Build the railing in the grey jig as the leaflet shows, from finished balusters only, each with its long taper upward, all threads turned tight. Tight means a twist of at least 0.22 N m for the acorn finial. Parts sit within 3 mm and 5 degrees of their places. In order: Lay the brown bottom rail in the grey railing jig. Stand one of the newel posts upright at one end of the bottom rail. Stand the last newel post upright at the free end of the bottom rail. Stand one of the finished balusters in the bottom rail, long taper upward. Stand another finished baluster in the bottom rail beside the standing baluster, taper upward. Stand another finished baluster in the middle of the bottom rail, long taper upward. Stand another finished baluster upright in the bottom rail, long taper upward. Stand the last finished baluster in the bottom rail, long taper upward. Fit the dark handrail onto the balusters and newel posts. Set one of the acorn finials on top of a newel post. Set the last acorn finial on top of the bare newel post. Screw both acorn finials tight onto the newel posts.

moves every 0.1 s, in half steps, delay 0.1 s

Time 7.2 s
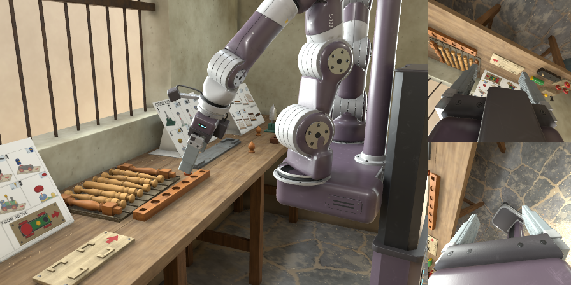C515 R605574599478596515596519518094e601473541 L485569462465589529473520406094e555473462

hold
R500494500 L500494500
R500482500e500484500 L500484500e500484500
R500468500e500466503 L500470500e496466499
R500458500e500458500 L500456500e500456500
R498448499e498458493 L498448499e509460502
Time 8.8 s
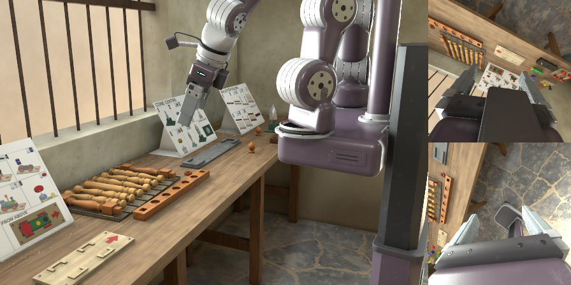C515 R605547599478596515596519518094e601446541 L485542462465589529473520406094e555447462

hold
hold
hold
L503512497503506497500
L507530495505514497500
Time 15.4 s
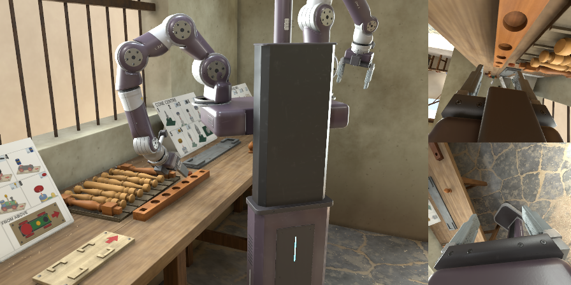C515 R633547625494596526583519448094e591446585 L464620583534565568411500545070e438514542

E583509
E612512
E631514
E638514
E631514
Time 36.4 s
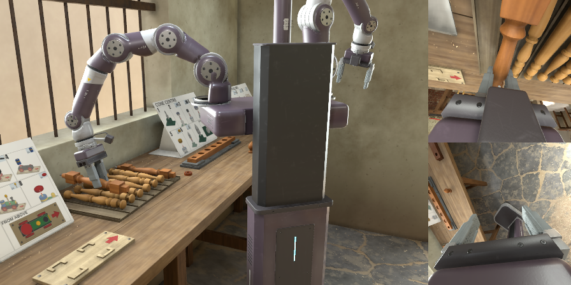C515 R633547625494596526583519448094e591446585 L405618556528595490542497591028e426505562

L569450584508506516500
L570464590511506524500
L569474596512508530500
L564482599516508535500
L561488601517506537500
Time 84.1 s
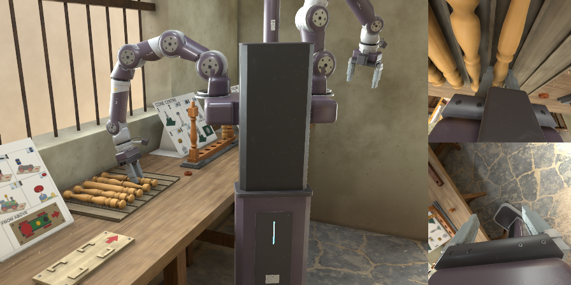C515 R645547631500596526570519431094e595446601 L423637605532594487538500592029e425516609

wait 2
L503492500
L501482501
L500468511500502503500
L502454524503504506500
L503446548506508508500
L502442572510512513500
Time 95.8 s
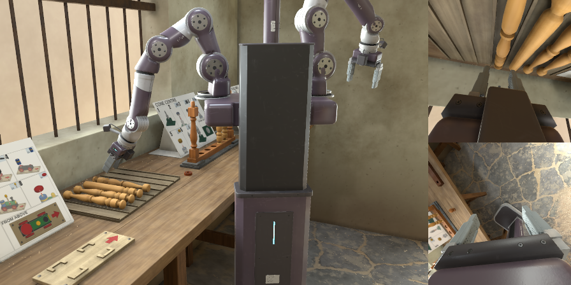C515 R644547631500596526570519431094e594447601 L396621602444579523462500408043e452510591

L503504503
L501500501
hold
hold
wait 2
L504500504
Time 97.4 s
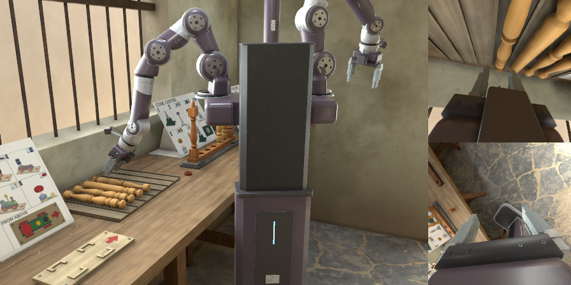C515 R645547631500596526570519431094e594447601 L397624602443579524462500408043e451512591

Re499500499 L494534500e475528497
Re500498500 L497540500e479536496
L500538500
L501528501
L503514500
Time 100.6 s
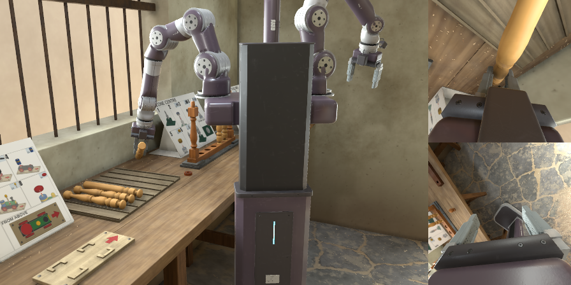C515 R645547631500596526570519431094e594447601 L419619649479597513403481487029e453500625

L546476562449542489500
L547470558449540495500
L549460556449540503500
L551454556452540509500
L554452559455544514500
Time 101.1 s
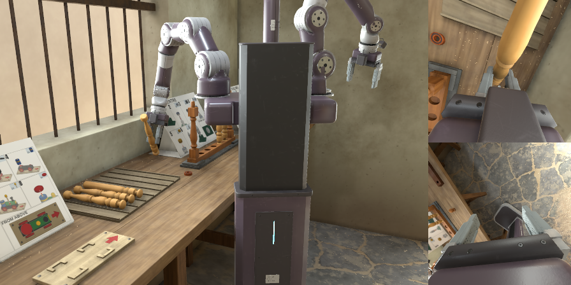C515 R644547631500596526570519431094e594447601 L432611666479594472406489533029e460496652

L557456562462546519500
L558464566468552521500
L560476567476556521500
L564490566483560520500
L568500567487562518500
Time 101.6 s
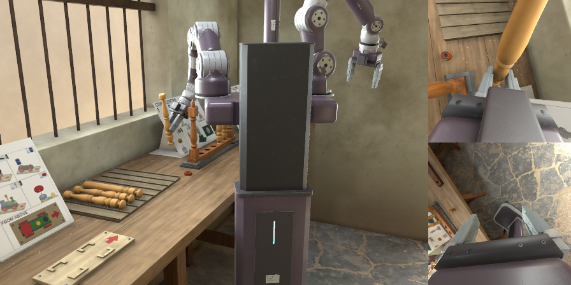C515 R645547631500597526570519431094e594447601 L449602684446576464436490576029e484501666

L574506567492564514500
L580512567493566510500
L585514564493566507500
L591512562494564506500
L602510559494564506500
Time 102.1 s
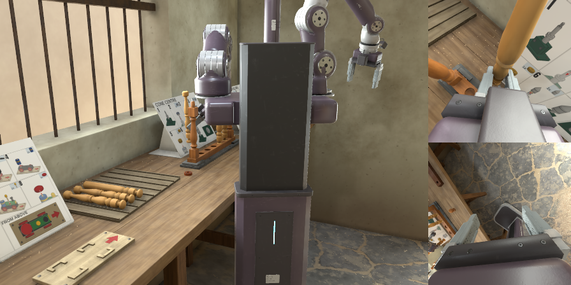C515 R645547631500597526570519431094e594447601 L472604703424565499493493600029e508507669

L605508553493560507500
L597508545496552507500
L581510535497542506500
L555514521497528503500
L530518510497516500500
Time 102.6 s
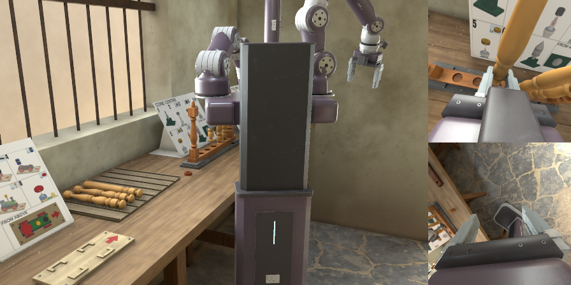C515 R645547631500597526569519431094e594447601 L498607715427560533541500591029e525512665

L510516504
L500512500501502499500
hold
hold
hold
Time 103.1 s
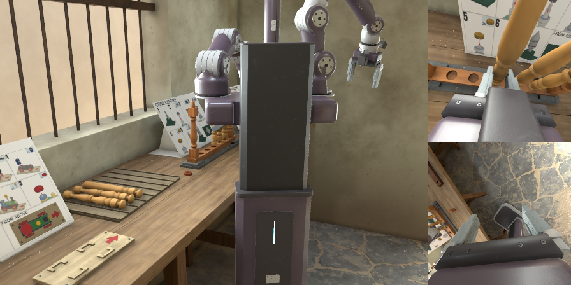C515 R645547631500597526569519431094e594447601 L500610716429561536545500589029e528515665

hold
L497498497
L496498496
L496498496
hold
L497498497
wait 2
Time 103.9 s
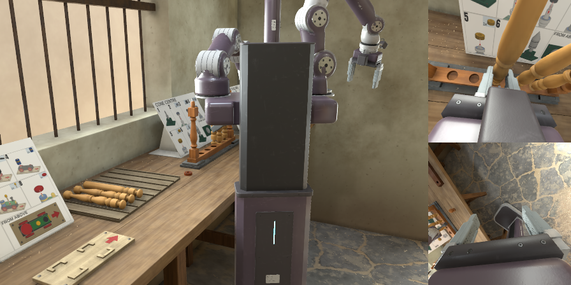C515 R645547631500597526569519431094e594447601 L500610716429561536545500589029e527515665

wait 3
L499500496
L499502496
L497506494
L496508496501500499500
L497510497
L499510496
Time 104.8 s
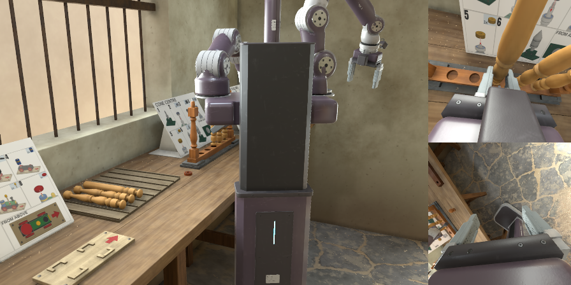C515 R645547631500597526569519431094e594447601 L499612715429561536545499589029e527516665

L499512496
L499514499
L499512499
L499508499
L499504499
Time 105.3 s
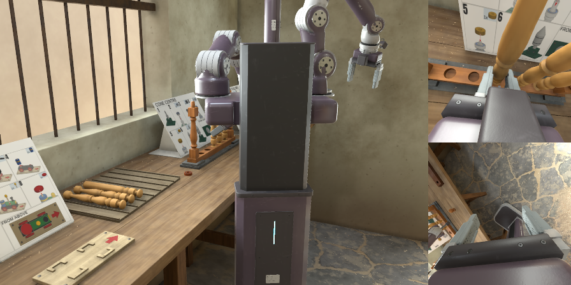C515 R645547631500597526569519431094e594447601 L499616715429561536545499589029e527519665

hold
hold
hold
L499502499499500499518
hold
hold
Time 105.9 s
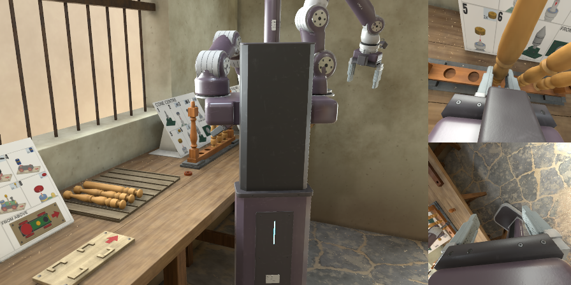C515 R645547631500596526569519431094e594447601 L499616715429561536545499589029e528520665

L499498499501500499500
L501496496
L508494491
L518490484
L528484477e520486483
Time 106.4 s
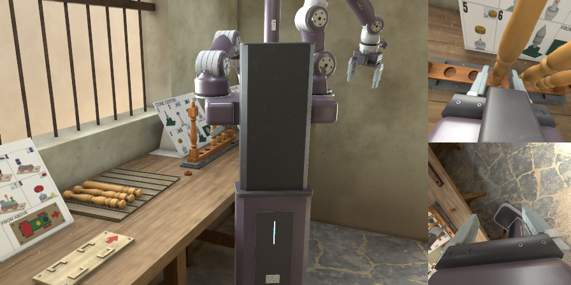C515 R645547631500597526569519431094e594447601 L500616715429561536545499589047e528519665

L527474464494498500500e517476477
Re503500500 L514460452490494499500e511452480
L491446441489492497500
L461436439487490499500
L436430451489490500500
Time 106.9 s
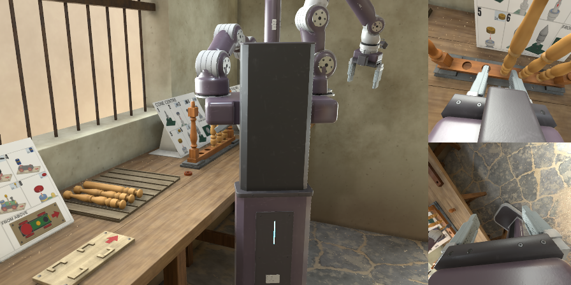C515 R645547631500597526569519431094e595447601 L505607704429564531542503591047e531508659

L416428468493492501500
L407434487499494504500
L398438504503496506500
L393446515507500504500
L390452521510502504500
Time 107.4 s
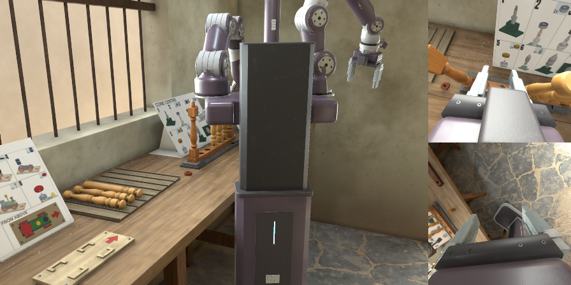C515 R645547631500596526569519431094e594447601 L483589698427564524537507592047e517490656

L388456522511502503500
L386462519511504500500
L383468514511508497500
L383476505511510494500
L384486492508510491500
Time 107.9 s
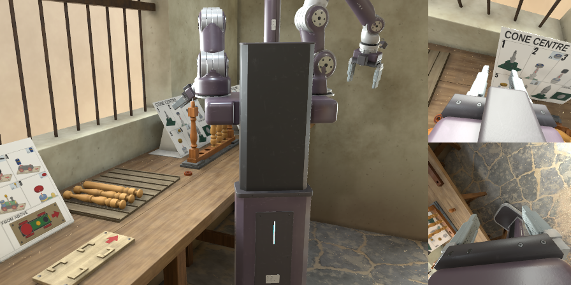C515 R645547631500596526570519431094e594447601 L452578704428561534541498591047e495482652

L387494481506510489500
Re499500499 L392504464501510484497e426498450
L398514447496510482500
L420522444493512479500
L452524452494512475500
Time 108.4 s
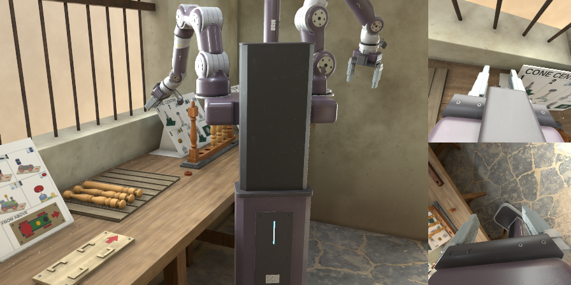C515 R645547631500596526569519431094e594447601 L422579697440569542549490586044e474480641

L474524463498514473500
Re500498500 L468526447490510479500e495546436
Re500496500 L447534400473500485500e488544444
L440536376466496483500e467524465
L447540369463496480500e452510478
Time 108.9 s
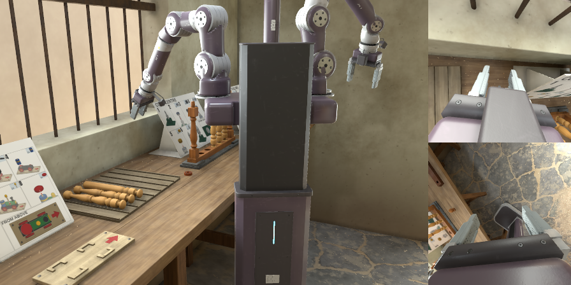C515 R645547631500596526570519431094e594446601 L409586681460584538554488583044e468489626

L464542374466498475497e450510479
L481540380469500472497e452512478
L492536383471500469500e452516478
L501534383473498468500e450520476
L505532384477498469500e453522473
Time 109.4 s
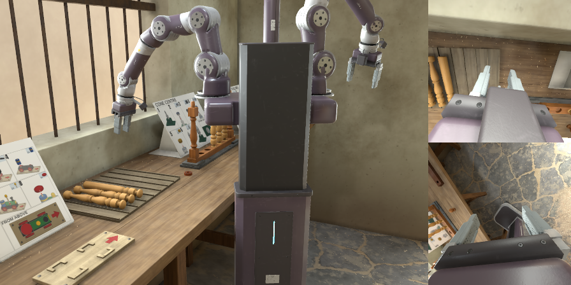C515 R644547631500596526570519431094e595446601 L400597646483598509552501585041e454492619

L508532381480498469500e454526466
L508530381483496472500e457528461
Re497500500 L509528383486494475500e463532455
L509528385489492477500e463530452
Re503498500 L512528385491492480500e457520449
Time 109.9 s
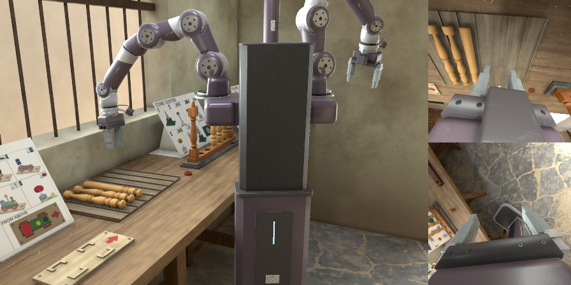C515 R644547631500596526570519431094e595446601 L401606614510599493549501587041e443499609

L515528385493492484500e460520447
Re500500500 L518530388493492487500e464520442
L520530394493492487500e473524442
L522534404494494489500e481532445
L519536423496496493500e484532453
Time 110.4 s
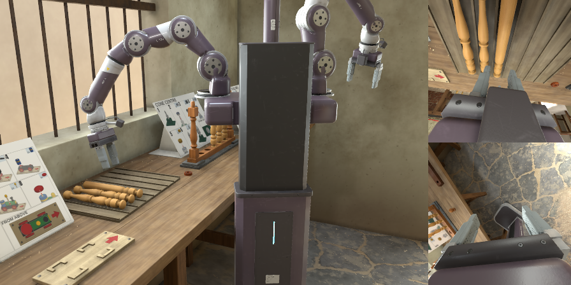C515 R644547631500596526570519431094e595446601 L404614582527596488542500591041e433506592

L514536449496496496500e486530469
L510532470e489528480
L506524491
L501514501
L500506503
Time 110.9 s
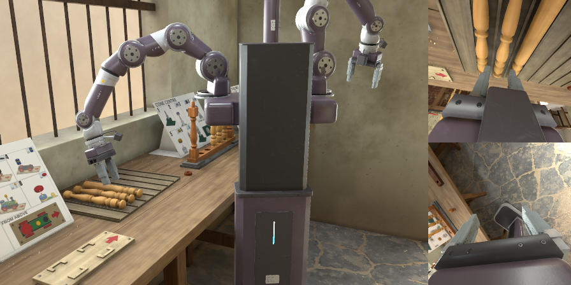C515 R644547630500596526570519431094e595446601 L408623568532594487539500592041e430513584

L503502503500500500500
hold
hold
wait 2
L504498504
hold
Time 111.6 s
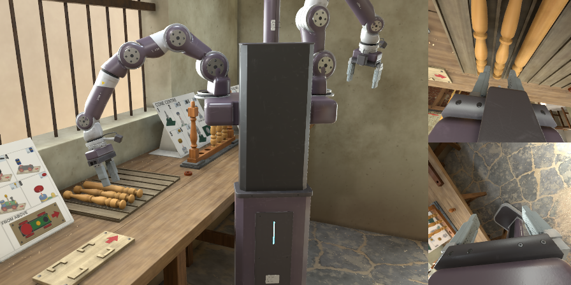C515 R644547631500596526570519431094e595446601 L408624568532594487539500592041e430514584

hold
hold
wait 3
L503504503
L503514503
L501528501
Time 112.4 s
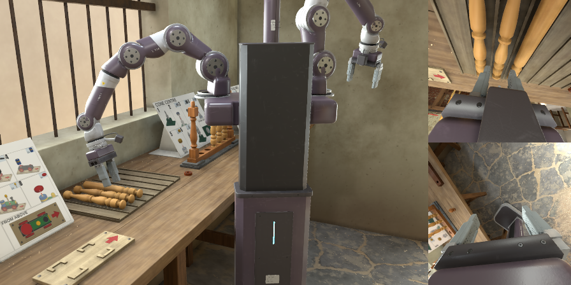C515 R645547631500596526570519431094e595446601 L408625569532594487539500592041e430514584

L501536501500498500500
L501540501
L503540500
L503530500
L501516501
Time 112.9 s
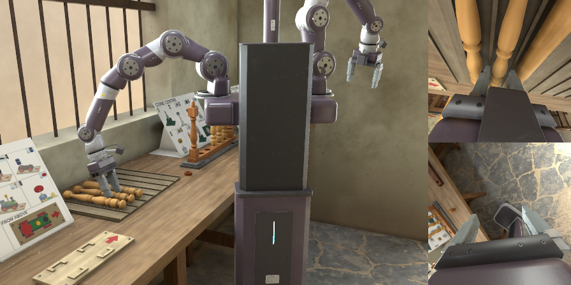C515 R644547631500596526570519431094e595446601 L408635569532594487538500592041e428524584

hold
hold
L501500501500500500460
L501500501500500500460
L501500501500500500467
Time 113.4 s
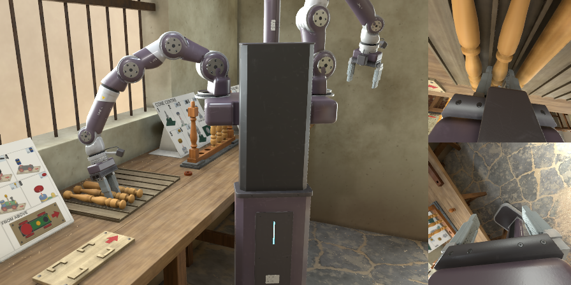C515 R645547631500596526570519431094e595446601 L408637569532594487538500592029e428526584

hold
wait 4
L501492501
L501482504
L499464510501500504500
L496450521501500510500
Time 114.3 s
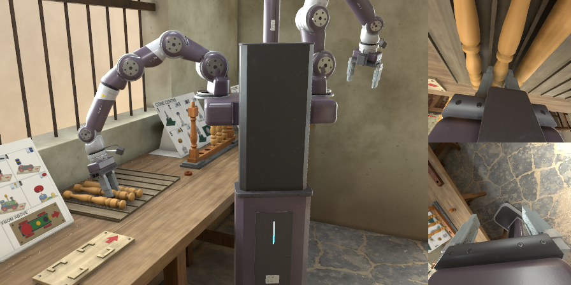C515 R644547631500596526570519431094e595446601 L408634569531594487538500592029e428524584

L492436545503500517500
L486430568506498525500
L487428596512496534500
L490428616517494539500
L497430612517494539500
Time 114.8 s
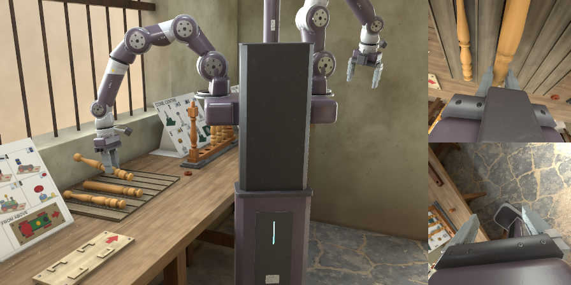C515 R644547631500596526570519431094e595446601 L404616588507599493536504593029e435502592

L504432602513494538500
L509436599512494540500
Re500498500 L509440599514494539500e575454540
Re501498501 L509444607520496539500e598480532
Re503496500 L509448613523496537500e613504522
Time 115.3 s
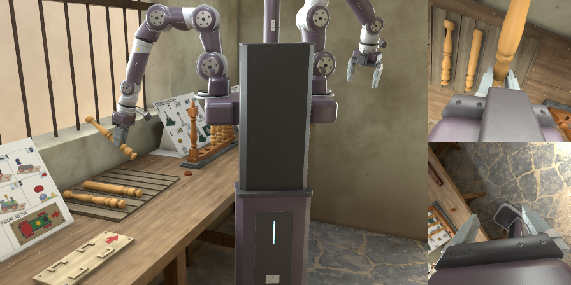C515 R644547631500596526570519431094e594446601 L406599615470595505529504596029e453484605

Re503496500 L511460598521498527500e595518512
L509470582519500518500e557512508
Re503500500 L508474572517502514500e524496513
L506474568517502514500e510490515
Re497504500 L508470581523500517500e503484525
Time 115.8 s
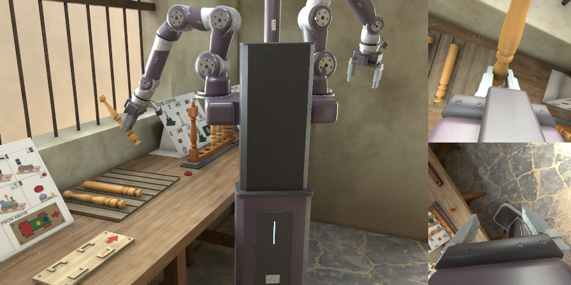C515 R645547631500596526570519431094e595446601 L408590637450584521528493596029e471484609

Re497506500 L509456605527500524500e497478540
Re497504500 L515446619528500525500e498478554
Re500502500 L516442617528498525500e499480561
L521444613528496525500e515494556
L531444611527496524500e530502549
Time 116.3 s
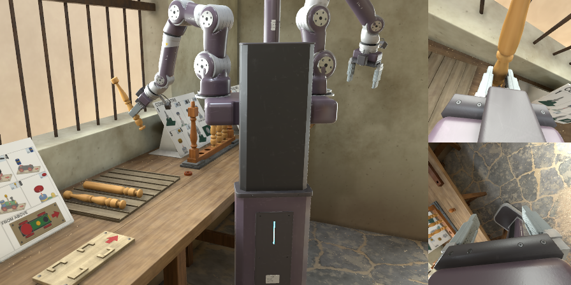C515 R645547631500596526570519431094e595446601 L412577665433564537529476593029e472478621

L543446607526494520500e539502546
L557450599523492514500
L571458584517490508500
L585470570510490504500
L598486554503490500500
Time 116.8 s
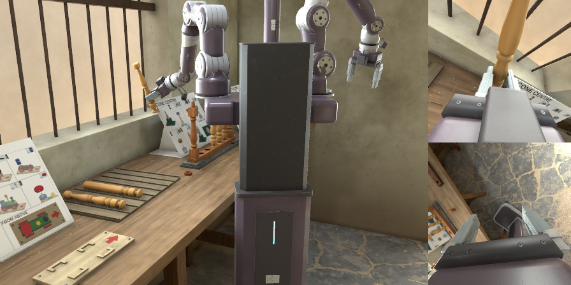C515 R645547631500596526570519431094e595446601 L427564692422546542525462589029e483478634

L609502540497490494500
L612516526491492492500
L613530516486496492500
L610542510480500494500
L603554506477502500500
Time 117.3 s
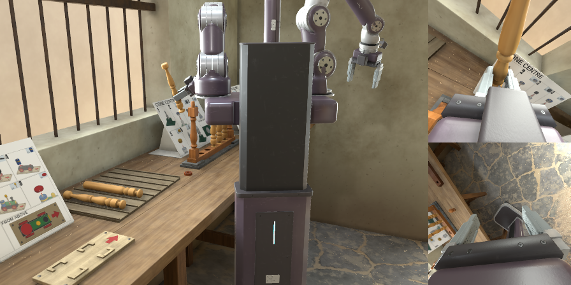C515 R645547631500596526570519431094e595446601 L459568700421553532517468593029e500478645

L595564504479508507500
L586574504479514513500
L575582504482518521500
L565590505485522527500
L552592504490524527500
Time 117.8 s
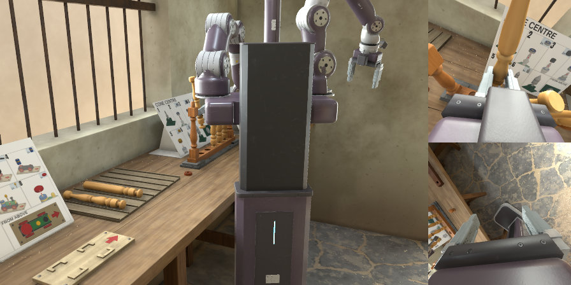C515 R645547631500596526570519431094e595446601 L483588701417547530529490595029e519495656

L538586501495524523500
L524570498497520517500
L513552498499512510500
L504534499500506503500
L499518499
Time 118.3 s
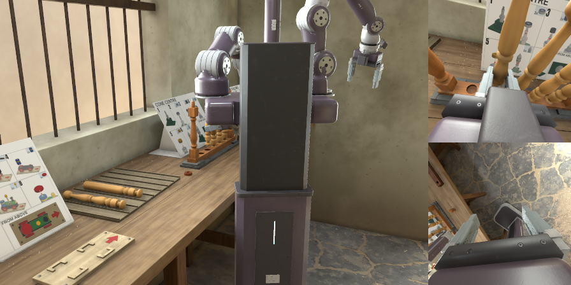C515 R645547631500596526569519431094e595446601 L492607701415534541544500590029e530521658

L497508500
hold
hold
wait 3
L496500496
L494500494
